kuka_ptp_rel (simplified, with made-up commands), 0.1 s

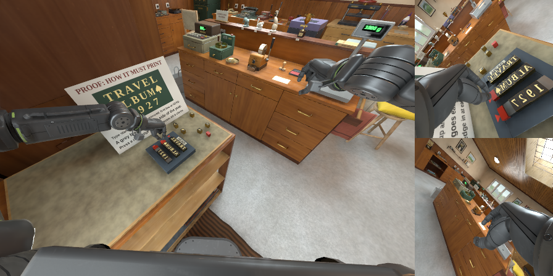R joints 119 72 -103 125 50 -61 65, 544 -267 317, 47 0 -88, 88 0 47, 19, tips 12 18 104, 13 61 105, 6 37 63, -9 34 55, -18 33 50. L joints 105 62 -123 110 84 -33 9, 512 222 77, 0 1 -100, -76 66 1, 0, tips 12 -31 105, 13 -48 106, 5 -37 62, -8 -34 56, -18 -33 50. Torso joints 730. Base. Camera 130 3 537, 65 3 -76, 5 -100 0

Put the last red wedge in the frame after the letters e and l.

R: PTP_REL {A1 0.01, A2 0.03, A3 0.01, A4 0.05, A5 0.00, A6 -0.02, A7 0.00}
R: GRIP(19.1)
L: PTP_REL {A1 0.45, A2 -0.43, A3 0.03, A4 0.42, A5 -2.25, A6 -0.74, A7 4.37}
